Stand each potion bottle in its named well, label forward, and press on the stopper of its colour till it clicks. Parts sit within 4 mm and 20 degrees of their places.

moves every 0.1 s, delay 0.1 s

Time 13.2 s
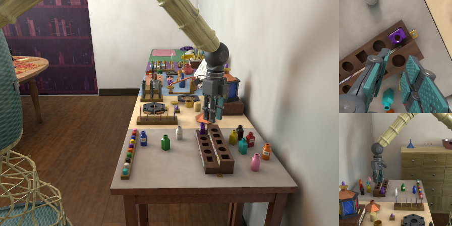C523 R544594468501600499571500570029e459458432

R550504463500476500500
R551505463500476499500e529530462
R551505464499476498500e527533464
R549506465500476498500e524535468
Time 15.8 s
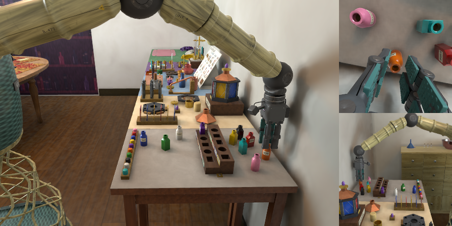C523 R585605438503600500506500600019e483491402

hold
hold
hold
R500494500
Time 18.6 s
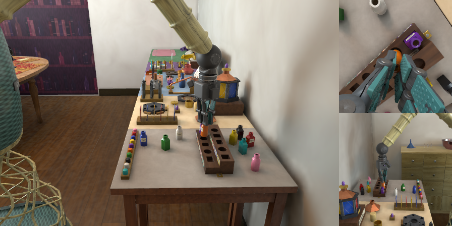C523 R534596463500600500586500552010e455453431

R498508501499509498500
R499511501
R499512500500501499500
R500511499
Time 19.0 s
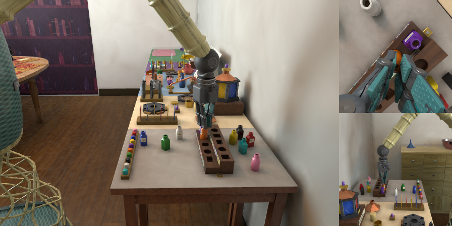C523 R533600464502600499590499543010e455454435

R500507500
hold
hold
R499500500
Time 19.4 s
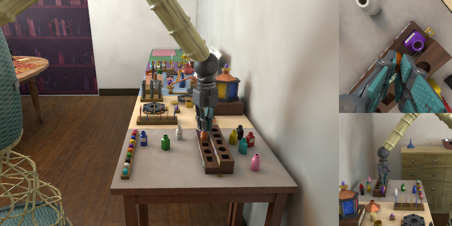C523 R533602464503600499590498543010e456456436

hold
hold
R500500500500500500519
hold
hold
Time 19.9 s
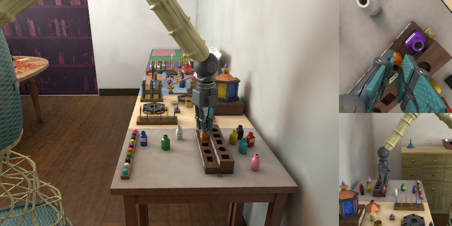C523 R533603464503600499590498543026e456456436

hold
R500498500500501500500
R500491500500503500500
R501484501500507500500
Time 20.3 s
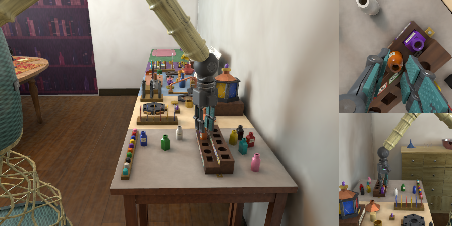C523 R533602463502600499591498542029e456456436

R505482502500514501500
R512486504500521501500e497502508
R526493507500526501500
R538498511501529501500
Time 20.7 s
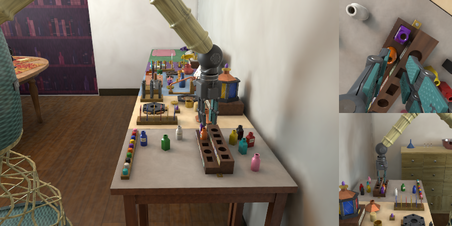C523 R537595465501600499598499519029e453454438

R550502516501531500500
R557505517501530500500
R552507516501527500500
R543508513501524499500
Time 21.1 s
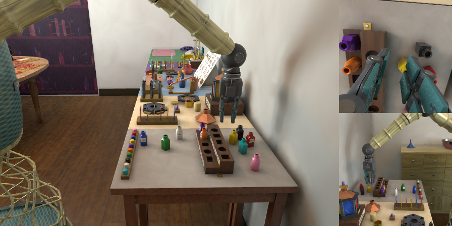C523 R559596471499600499597501474029e461471445

R530506509500517499500
R518505506500510499500
R509504502
R503501500501501499500
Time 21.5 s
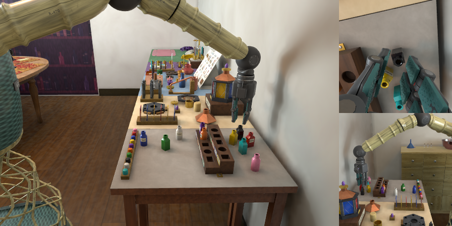C523 R571599474499600500588501453029e467487447

hold
hold
R500507499
R500513499
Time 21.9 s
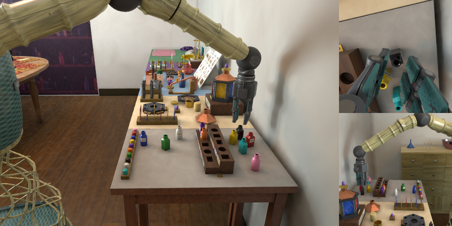C523 R571599474499600500588501453029e468487447

R500514499
R500511500
R500506500
hold
